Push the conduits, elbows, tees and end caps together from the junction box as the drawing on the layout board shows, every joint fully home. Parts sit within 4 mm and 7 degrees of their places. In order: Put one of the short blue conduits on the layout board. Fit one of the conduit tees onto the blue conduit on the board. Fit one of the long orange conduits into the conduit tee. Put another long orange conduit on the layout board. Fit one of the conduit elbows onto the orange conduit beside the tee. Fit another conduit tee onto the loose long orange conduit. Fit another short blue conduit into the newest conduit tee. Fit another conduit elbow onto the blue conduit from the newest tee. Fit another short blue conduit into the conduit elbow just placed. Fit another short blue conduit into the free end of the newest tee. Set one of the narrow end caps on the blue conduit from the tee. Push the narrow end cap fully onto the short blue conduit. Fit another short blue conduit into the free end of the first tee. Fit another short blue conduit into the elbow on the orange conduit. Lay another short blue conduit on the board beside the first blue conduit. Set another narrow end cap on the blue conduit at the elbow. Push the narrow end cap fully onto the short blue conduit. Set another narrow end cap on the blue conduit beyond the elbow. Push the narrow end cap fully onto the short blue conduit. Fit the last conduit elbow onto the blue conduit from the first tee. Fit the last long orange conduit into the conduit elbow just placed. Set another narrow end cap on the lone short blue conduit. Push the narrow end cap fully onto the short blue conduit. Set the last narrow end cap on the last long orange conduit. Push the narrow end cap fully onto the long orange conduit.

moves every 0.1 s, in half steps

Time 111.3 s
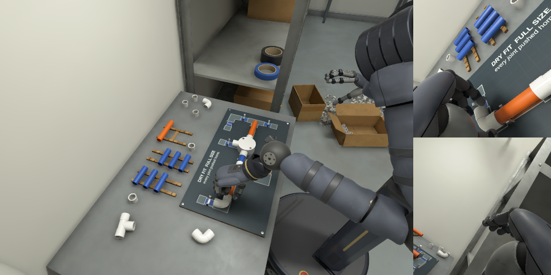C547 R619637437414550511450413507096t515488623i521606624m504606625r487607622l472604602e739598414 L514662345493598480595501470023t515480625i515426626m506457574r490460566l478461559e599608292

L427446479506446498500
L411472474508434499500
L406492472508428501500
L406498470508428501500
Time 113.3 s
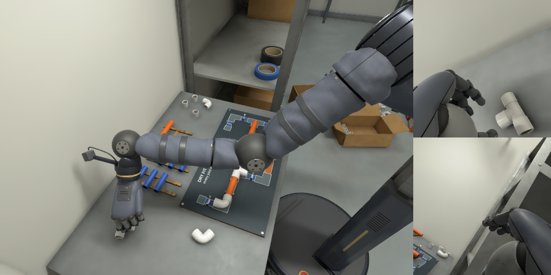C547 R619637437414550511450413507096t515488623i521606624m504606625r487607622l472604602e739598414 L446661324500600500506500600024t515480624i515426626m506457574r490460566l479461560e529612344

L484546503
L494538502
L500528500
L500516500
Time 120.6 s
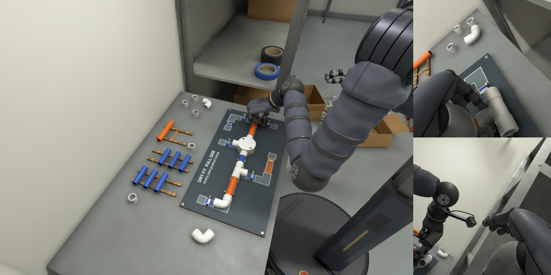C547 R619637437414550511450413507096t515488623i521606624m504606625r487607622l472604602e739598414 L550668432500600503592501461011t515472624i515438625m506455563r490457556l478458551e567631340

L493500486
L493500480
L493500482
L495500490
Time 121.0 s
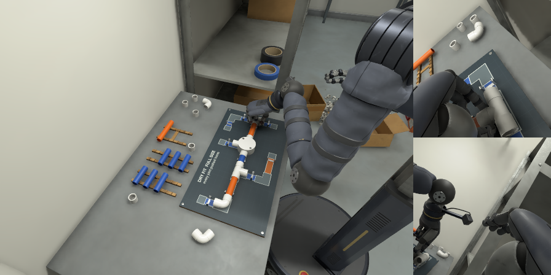C547 R619637437414550511450413507096t515488623i521606624m504606625r487607622l472604602e739598414 L549668429501600503592501461011t515472624i515438625m506455563r490457556l478458551e566630337

L498500496
hold
Lt500482495
Lt500487496i502513496
Lt500495499i501504499
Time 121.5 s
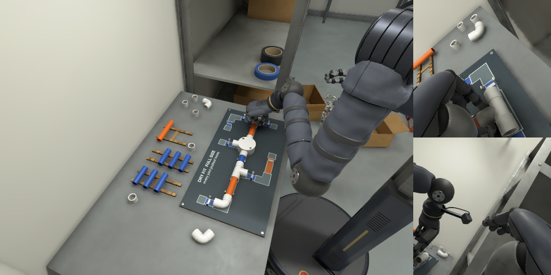C547 R619637437414550511450413507096t515488623i521606624m504606625r487607622l472604602e739598414 L549668429501600503592501461011t516472624i515438625m506455563r490457556l478458551e566630336

Lt500501500i500499500
Lt500502500i500498500
Lt500503500i500497500
Lt500504500i500497500
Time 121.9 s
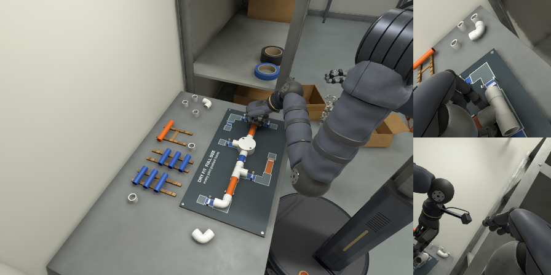C547 R619637437414550511450413507096t515488623i521606624m504606625r487607622l472604602e739598414 L548668428500600503592501461015t516475624i515435626m506455563r490457556l478458551e566630336

Lt500506500i500493500m500500502r500502503l501501504
Lt499503500m500502507r500501503l500501503
Lm500502508r500502506l501502506
Lm500501507r500500504l500500503
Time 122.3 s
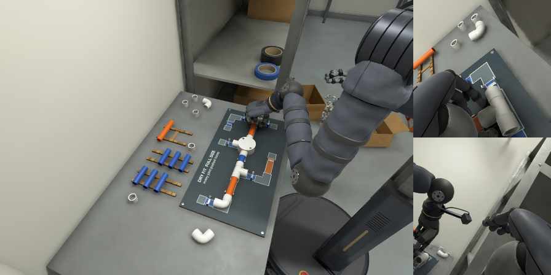C547 R619637437414550511450413507096t515488623i521606624m504606625r487607622l472604602e739598414 L548668428500600503592501461022t515479624i515428626m506457569r490459560l478460555e566630336

Lm500499504r500500504l500500503
Lm500500502r500500502l500500502
Lm500499502r500500502
Lr500500502
Ll501500501
L500498500r500501501
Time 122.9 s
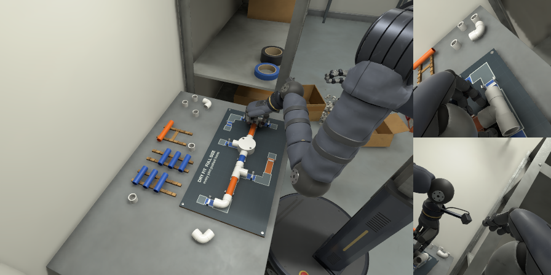C547 R619637437414550511450413507096t515488623i521606624m504606625r487607622l472604602e739598414 L548668428500600503592501461022t515479624i515428626m506456574r490459565l478460559e566630336

L500488500r500501501
L498474498t500496500i499505500
L488454493t500495500l500501500
L473440484t500499500i500502500e474492496
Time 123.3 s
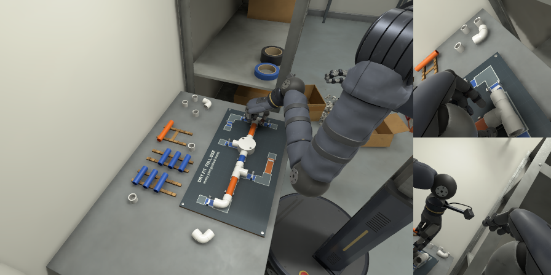C547 R619637437414550511450413507096t515488623i521606624m504606625r487607622l472604602e739598414 L548663428500600503592501461017t515476624i515431626m506456574r490460566l479461559e565630336

L448446467t500494499i501506498m500500499r500500499e459484477
L427464451t500498500i500501500m500501500r501500500e453478459
L415480445498498500500t500496499i500505499m500500499r500500499e453472447
L413490444t501492498i501510498m500500497r500500497l501499498
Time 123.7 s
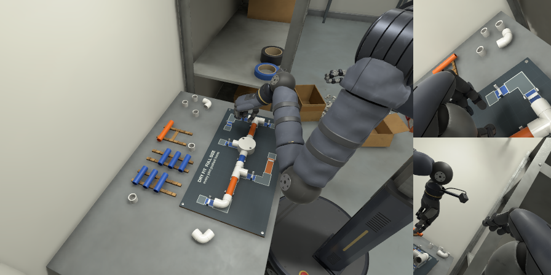C547 R619637437414550511450413507096t515488623i521606624m504606625r487607622l472604602e739598414 L534654419500600503592501461012t515473624i515434625m506457574r490460566l478461559e556626329

L413498444t500501500i500499500m500500501r500500501l501500500
L413500442m500500502l500500501
L413500442r500500502
L411500442498498502500t500502501e461454447
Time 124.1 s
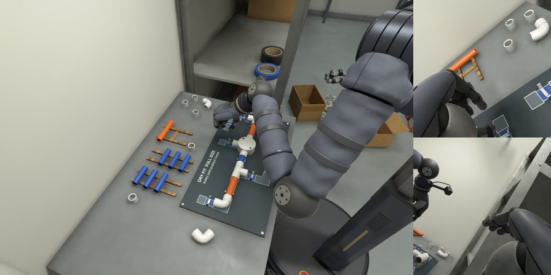C547 R619637437414550511450413507096t515488623i521606624m504606625r487607622l472604602e739598414 L515654406501600502592500462013t515473624i515434625m507456575r490460566l479461559e548617316

L411500444
L411500444
L413500444
L413498442
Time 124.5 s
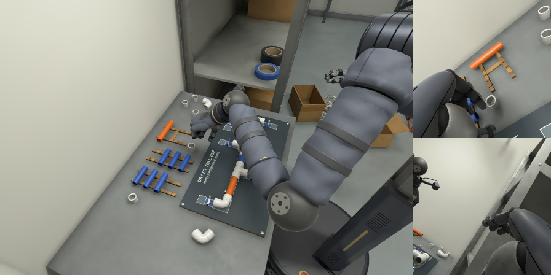C547 R619637437414550511450413507096t515488623i521606624m504606625r487607622l472604602e739598414 L496654394500600501593500462014t515474624i515433625m507456575r490460566l478461560e542607306

L413500442498500500500
L413502444498498500500
L415506447e477462483
L419512449e479466487
